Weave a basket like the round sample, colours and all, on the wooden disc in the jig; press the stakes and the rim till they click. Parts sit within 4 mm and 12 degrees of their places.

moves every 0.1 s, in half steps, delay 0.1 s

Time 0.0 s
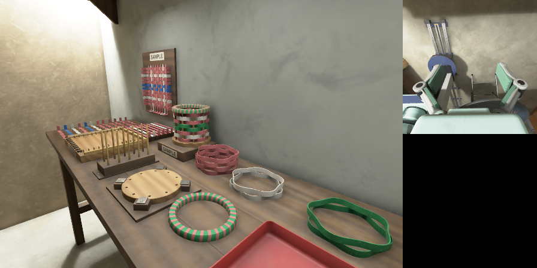C516 R390518303500600500566500425096e367470303

hold
B503500500
B509500500
B519500500
B529500500
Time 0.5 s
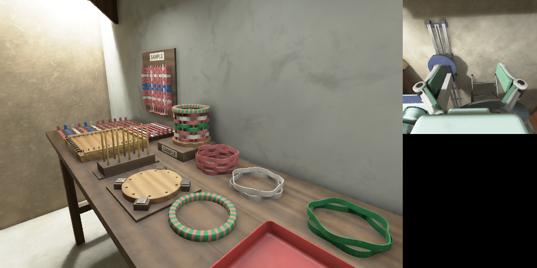C516 R391518304500600500566500425096e368470304

B538500500
B546500500
B553500500
B559500500
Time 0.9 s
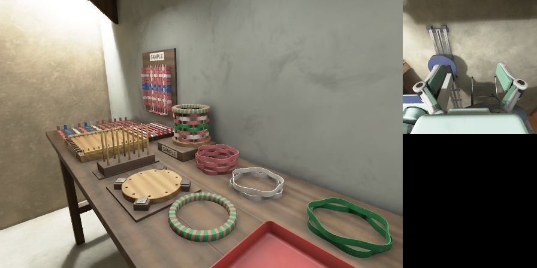C516 R405518316500600500566500425096e379470314

B564500500
B567500500
B569500500
B570500500
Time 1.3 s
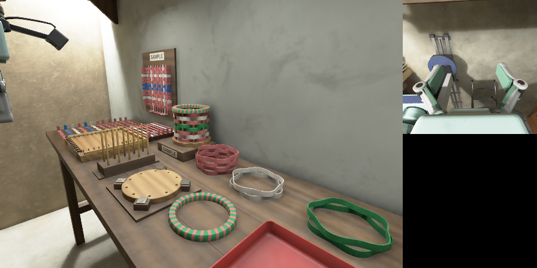C516 R426518335500600500566500425096e399470332

B569500500
B566500500
B563500501
B559500501
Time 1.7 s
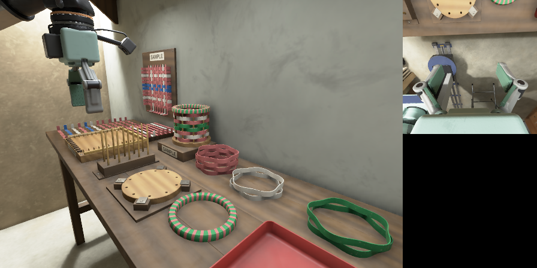C516 R448518354500600500566500425096e422470352

B553500500
B545499500
B537499500
B529500500
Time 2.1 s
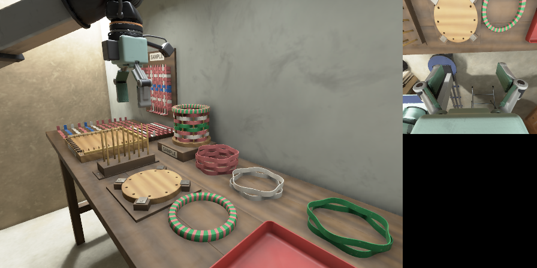C516 R464518369500600500566500425096e439470367

B518501500
hold
hold
hold
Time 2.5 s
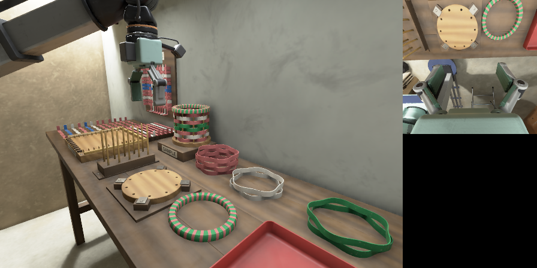C516 R469518374500600500566500425096e445470373

hold
hold
hold
R500496500
R500484500e500484500
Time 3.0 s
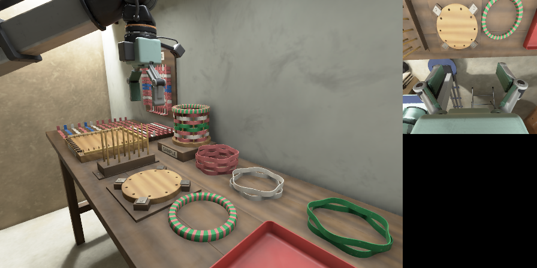C516 R468518373500600500566500425096e445470373

R500468500e500468500
R500452500e500452500
R500438500e500438500
R500432500e500432500
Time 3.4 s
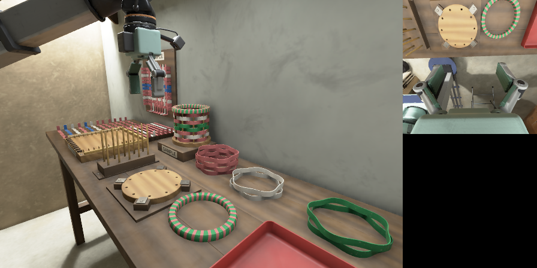C516 R469513373500600500566500425096e445465373

R500432500e500432500
R500436500e502438502
R500440500e500440500
R500446500e500446500
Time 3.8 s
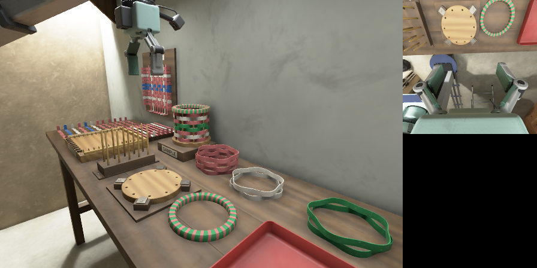C516 R469502373500600500566500425096e445454373

R500448500e500448500
R500450500e500450500
R500450500e500450500
R500458500e500456500
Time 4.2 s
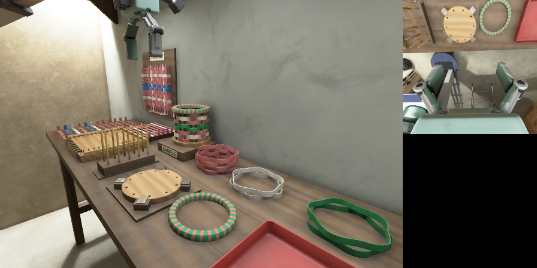C516 R469492373500600500566500425096e445446373

R500472500e498468502
hold
hold
hold
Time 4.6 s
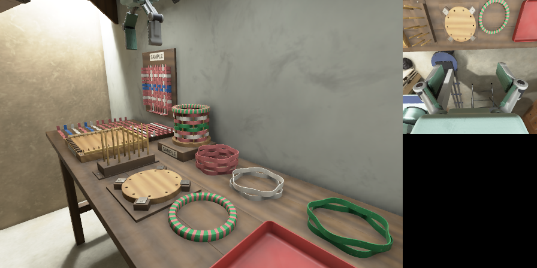C516 R469488373500600500566500425096e445440373

hold
R513512508500500500460
R525530519500498500460
R549558535500498500460
R567582548
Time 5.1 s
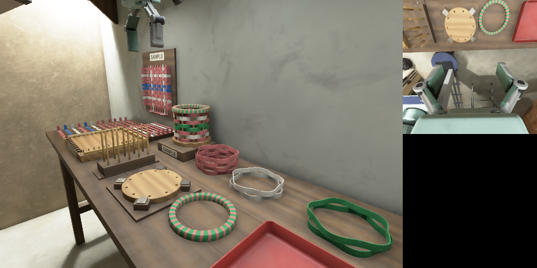C516 R470490374500600500567500425096e447441374

R579598557500496500460
R585604562500496500460
R586606564500496500461
R586606564
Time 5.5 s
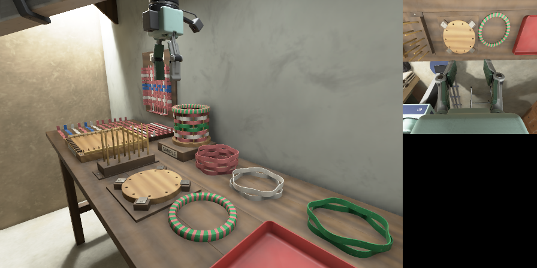C516 R482504383500600500568500427045e458454381

R586606564500496498500
R584606564
R585606562500496498500
R584606564
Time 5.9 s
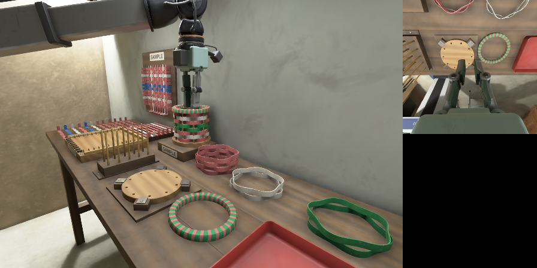C516 R496522393500600500569500428017e471469390

R586606564502496500500
R586606564502496500500
R585604562
R579598559500496498500
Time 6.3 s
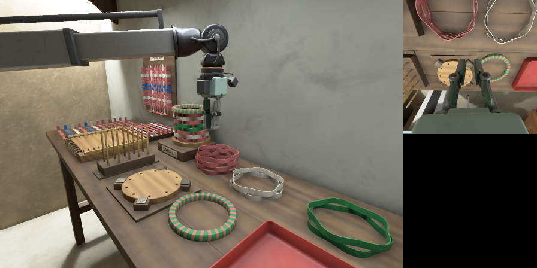C516 R510539403500600500571500429017e485484399

R563580546
R547558533
R525532521500498500500
R512514510
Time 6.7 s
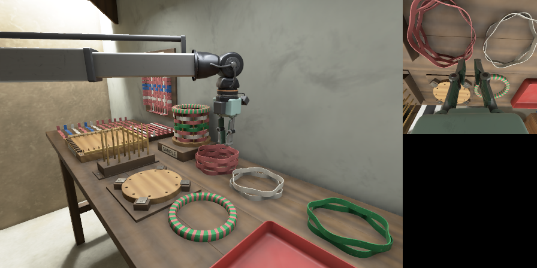C516 R521553412500600500572500430017e496496407

hold
hold
hold
R504518501
R506538501
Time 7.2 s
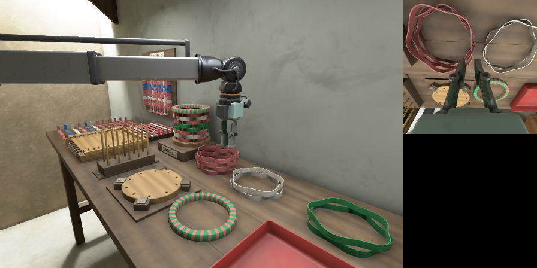C516 R523555413500600500572500431017e498498408

R510558502
R510566502
R506558501
R504544501
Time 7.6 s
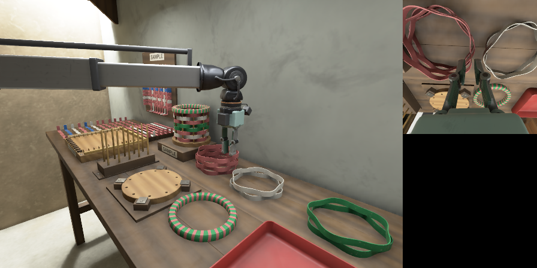C516 R524563413500600500572500431017e499505408

R500526500
R500510500
hold
R500500500500500500483
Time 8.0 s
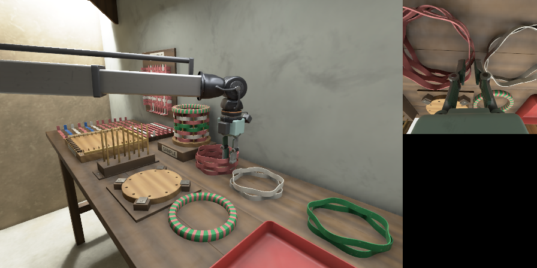C516 R524568413500600500572500431017e500510408

hold
hold
hold
R500502500
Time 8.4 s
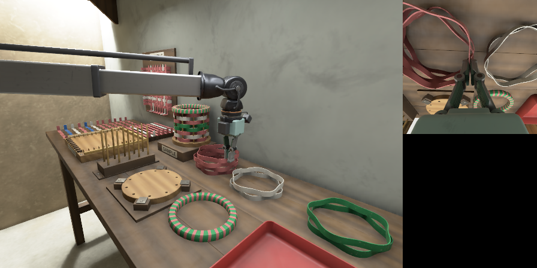C516 R524568413500600500572500431001e500510408

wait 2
R500490500
R495480495500498500500
R477474482500488500500
R454476463500478500500
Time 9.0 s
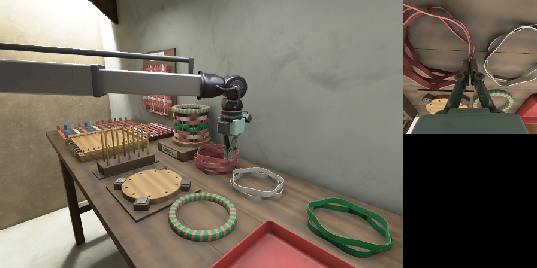C516 R524568413500600500572500431001e500509408

R427486442500472500500
R409496429500470500500
R399504419500466500500
R393506416500464500500
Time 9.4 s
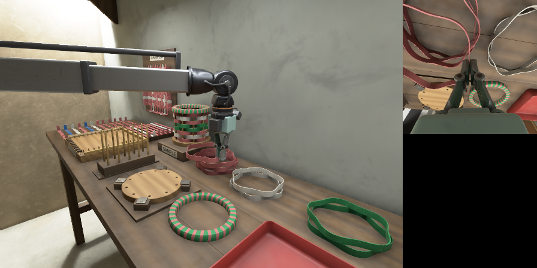C516 R514564405500600500581500442001e490506401

R393508416500462500500
R393508416500462500500
R397508419500462500500
R404506424498466500500
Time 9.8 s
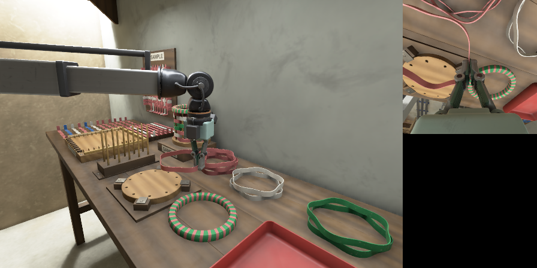C516 R497566392500600500591500460001e472507389

R423506440498472500500
R446506458498480502500
R470512476500488502500
R486516489
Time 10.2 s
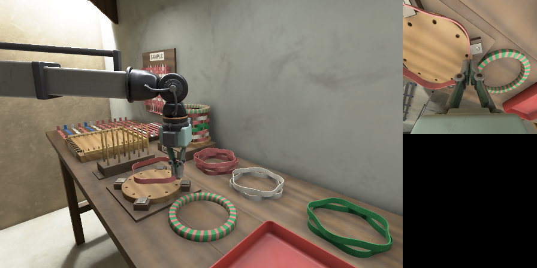C516 R484566382501600500597499475001e458508379

R494516497
hold
hold
hold
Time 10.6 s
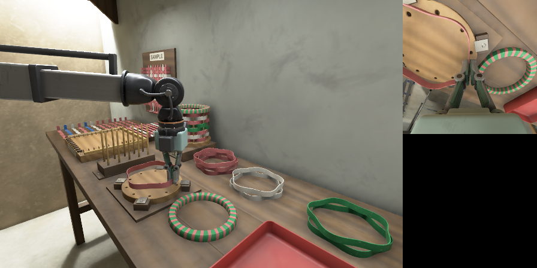C516 R481569380500600500598500478001e457510378

hold
R498504498
R498510498500498500500
R498516498
R498520498
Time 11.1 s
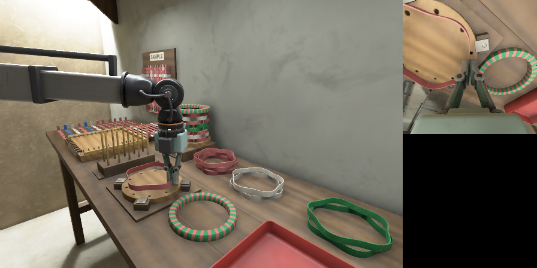C516 R481570379500600500598500478001e456511378

R500518500
R500514500500500500511
hold
hold
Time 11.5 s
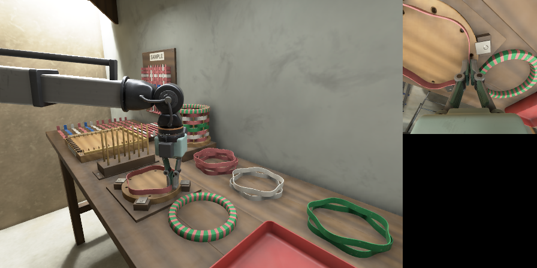C516 R481572379500600500598500479001e456513378

hold
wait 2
R502486500
R508474501
R535468508500498500500
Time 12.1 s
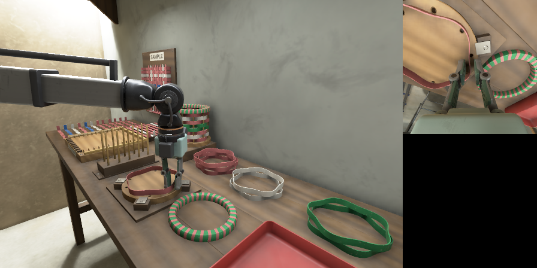C516 R481572379500600500598500479017e456513378

R567472514500494500500
R600482522500492500500
R619492525500490500500
R629498529500490500500
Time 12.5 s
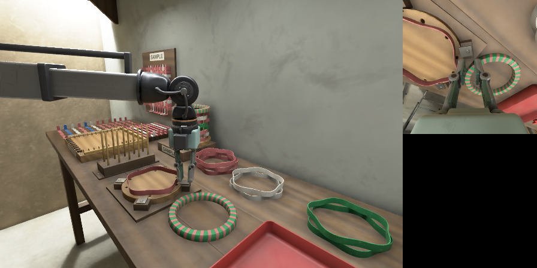C516 R490568381500600500598500481017e465509380

R633500530500490500500
R629502529500490498500
R621502526500492498500
R596502521500494498500
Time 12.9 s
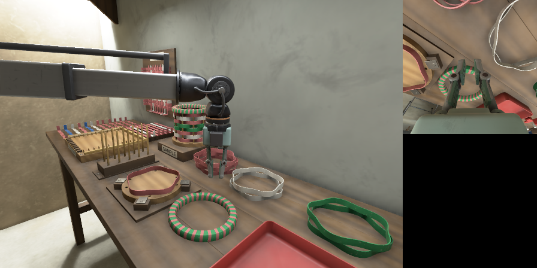C516 R511568386500600500599500487017e486509384

R568502516500496500500
R537500509
R517500505
R506500501
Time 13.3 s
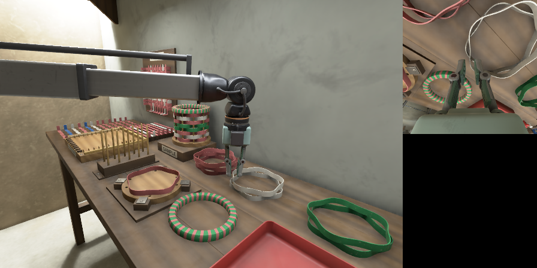C516 R525568389500600500599500490017e499510387

hold
hold
R498510500
R496522501
R496534501
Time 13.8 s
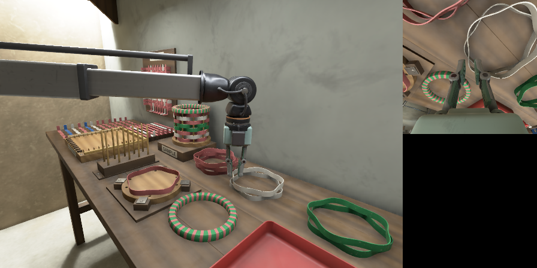C516 R525568389500600500600500490017e500510387

R496540501
R498536500
R498528500
hold
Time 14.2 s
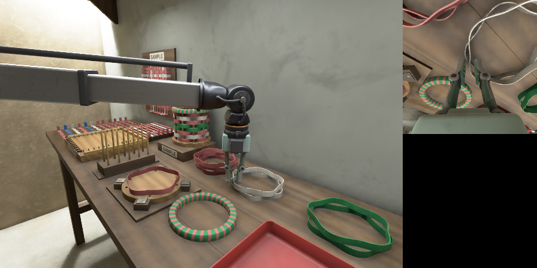C516 R524574389500600500599500490017e499515387

hold
hold
R500500500500500500483
hold
hold
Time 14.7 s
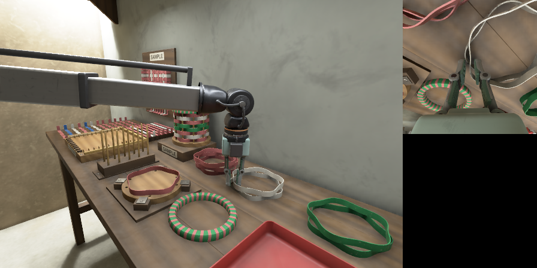C516 R524576389500600500599500490017e499517387

hold
hold
hold
hold
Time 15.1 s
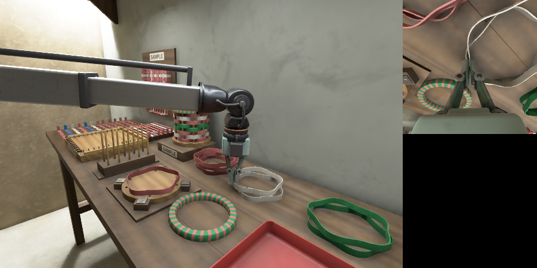C516 R524576389500600500600500490001e499517387

R500502500
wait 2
R496486499
R486470500
R452452498500502500500
R413446497500504498500
R381456497500506500500
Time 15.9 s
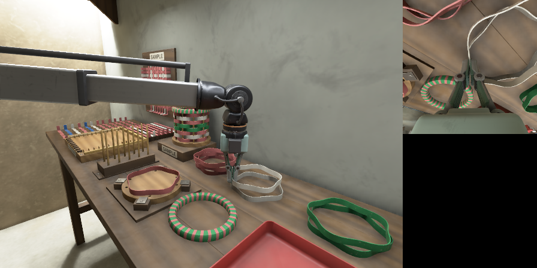C516 R522572389500600500599500490001e497513387

R361468496500506500500
R352482496500506500500
R351490494500506500500
R351496494500506500500
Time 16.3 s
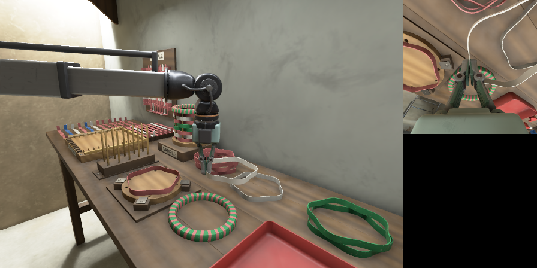C516 R501566388500600500599500487001e476508386

R351500494500508502500
R348500496500508502500
R348500496
R353500494500506500500
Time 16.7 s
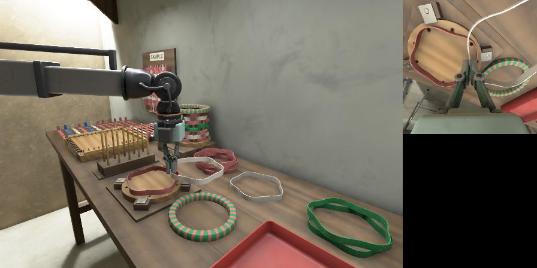C516 R476566387500600500598500483001e451507385

R361502494500506500500
R387502496
R419502498500504502500
R454510498
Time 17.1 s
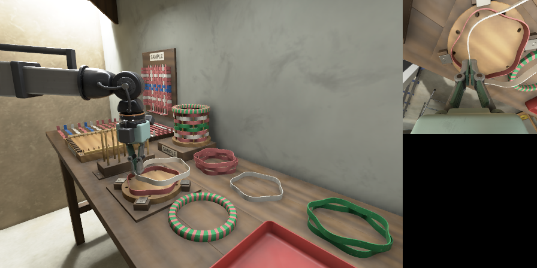C516 R454566387501600500598499479001e428507384

R480516498
R494516499
hold
hold
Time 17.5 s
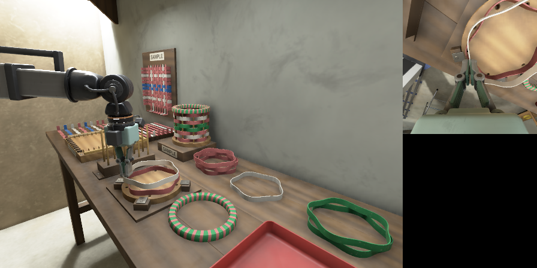C516 R448567386500600500598500478001e423509384

hold
R500502502500502500500
R502504502
R502506502
R502508502500502500511
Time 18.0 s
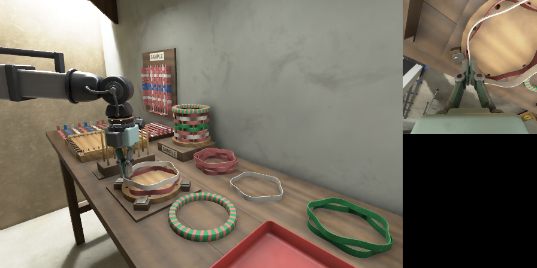C516 R448568386500600500597500478001e423509384

hold
hold
hold
hold
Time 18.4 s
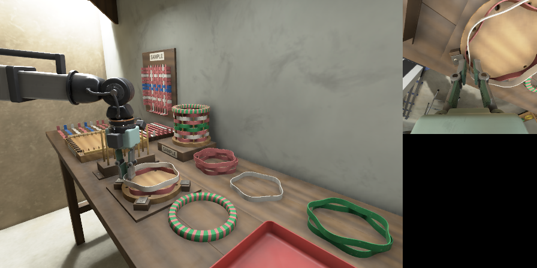C516 R448569387500600500597500477017e423510384

hold
R502488500
R508476503
R532466514500498498500
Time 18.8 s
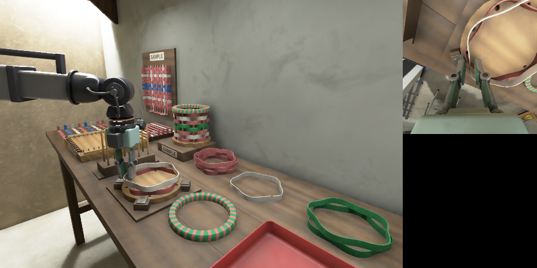C516 R448568387500600500597500477017e423510384

R562466527
R595472539500496500500
R616480547
R625484551500496500500
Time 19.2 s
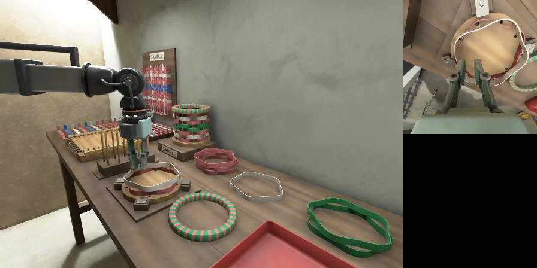C516 R458563391500600500598500478017e431505387

R627488553500496500500
R627494553500494500500
R627498553
R627504553500494500500
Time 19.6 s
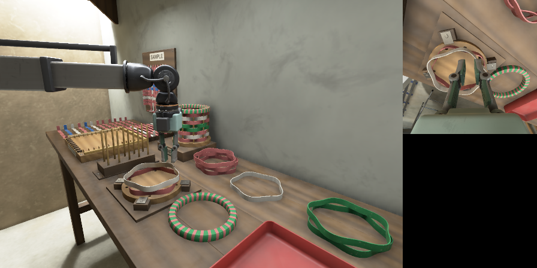C516 R479561400500600500598500481017e452504395

R627506553
R627508553500496498500
R627508553502496498500
R627508553502496498500
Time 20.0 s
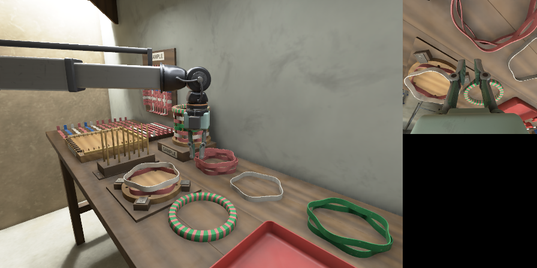C516 R500562408500600499599500483017e473504403

R627506553500496500500
R623506552500496500500
R615506549500496500500
R593506539
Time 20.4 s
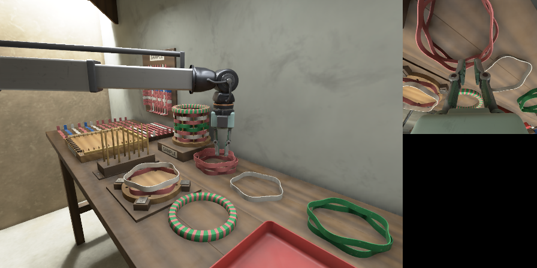C516 R518563416500600500599500485017e494505411

R566504528
R536502516500498498500
hold
hold
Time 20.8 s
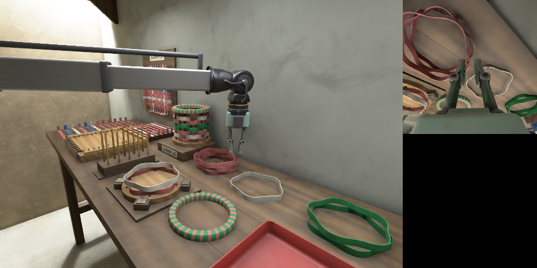C516 R531564421500600500599500487017e506506416

hold
hold
R498508502500494500500
R495518503500488500500
R493532505500484500500
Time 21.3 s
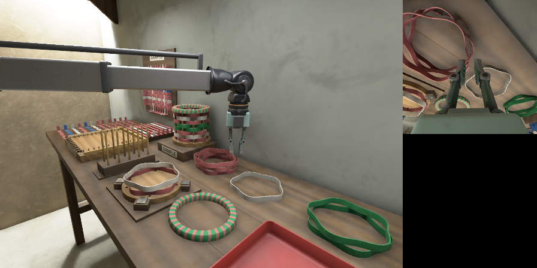C516 R531565422501600500599499489017e507506416

R493538503500484500500
R495538503500488500500
R498532502
hold
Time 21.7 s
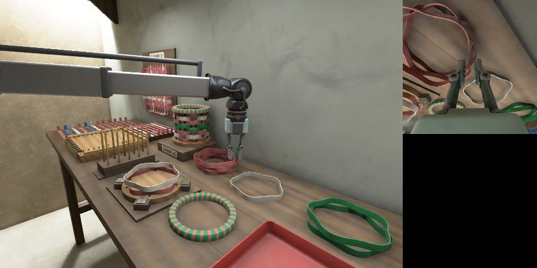C516 R530570422500600500600500497017e506511417

R500510500
hold
R500504500500500500483
hold
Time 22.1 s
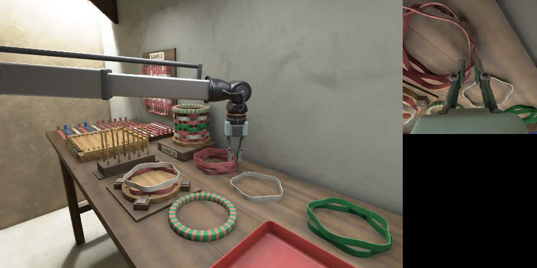C516 R530572422501600500600499497017e506513417

hold
hold
hold
hold
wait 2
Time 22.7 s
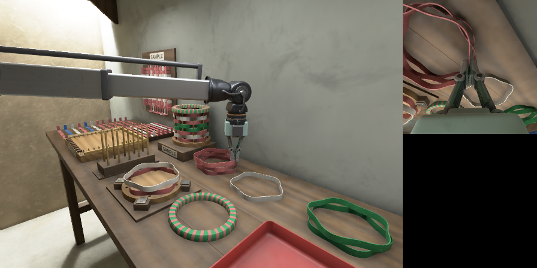C516 R530572422501600500600499497001e505513417

R498486498
R495468495
R479450480500504500500
R460442464500506500500
R435452442500508500500
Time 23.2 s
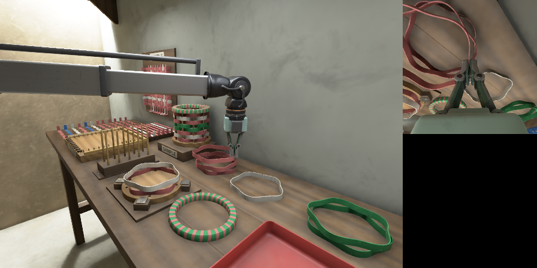C516 R529568421500600500600500497001e504510416

R416466426500510500500
R401482416500510502500
R398492411500510502500
R396498411500508500500
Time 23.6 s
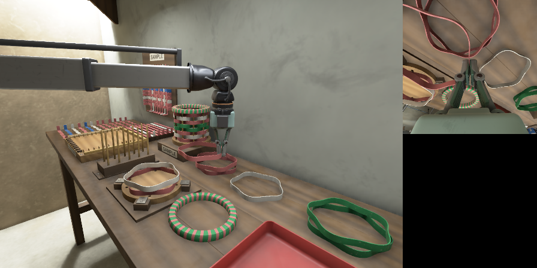C516 R517562411501600500600499492001e492504406

R396500411500508500500
R396500409500510500500
R396500411500510502500
R400500413500510502500
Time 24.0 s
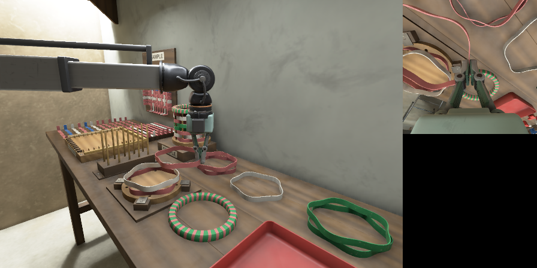C516 R500561396501600500599499487001e475504393

R406502420500508502500
R426502434500506500500
R447502454500504500500
R472508473
